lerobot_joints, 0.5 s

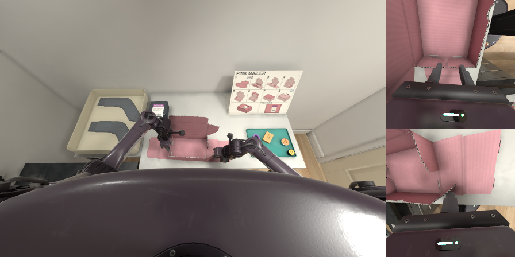R joints -2 35 -35 91 -48 -38 89, 332 -137 59, 8 30 -95, -7 -95 -31, 0. L joints 17 17 -31 70 -75 -65 3, 398 142 77, -9 1 -100, -99 8 10, 43. Torso joints 944. Base. Head 0 63. Camera 113 -2 855, 45 0 -89, 0 -100 0
{"right_j1.pos": -2.0, "right_j2.pos": 34.6, "right_j3.pos": -34.7, "right_j4.pos": 91.1, "right_j5.pos": -48.0, "right_j6.pos": -38.3, "right_j7.pos": 89.4, "right_grip.pos": 0, "left_j1.pos": 17.0, "left_j2.pos": 16.7, "left_j3.pos": -30.6, "left_j4.pos": 70.3, "left_j5.pos": -74.8, "left_j6.pos": -64.8, "left_j7.pos": 3.2, "left_grip.pos": 39, "t1.pos": 944.4, "forward.pos": 0.0, "left.pos": 0.0, "turn_left.pos": 0.0, "pan.pos": -0.1, "tilt.pos": 63.0}

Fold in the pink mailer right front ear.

{"right_j1.pos": 5.6, "right_j2.pos": 25.4, "right_j3.pos": -37.5, "right_j4.pos": 83.6, "right_j5.pos": -48.9, "right_j6.pos": -43.1, "right_j7.pos": 89.4, "right_grip.pos": 0, "left_j1.pos": 17.0, "left_j2.pos": 16.8, "left_j3.pos": -31.5, "left_j4.pos": 69.1, "left_j5.pos": -72.7, "left_j6.pos": -63.8, "left_j7.pos": 1.5, "left_grip.pos": 42, "t1.pos": 943.7, "forward.pos": 0.1, "left.pos": -0.1, "turn_left.pos": 0.0, "pan.pos": 0.1, "tilt.pos": 62.9}
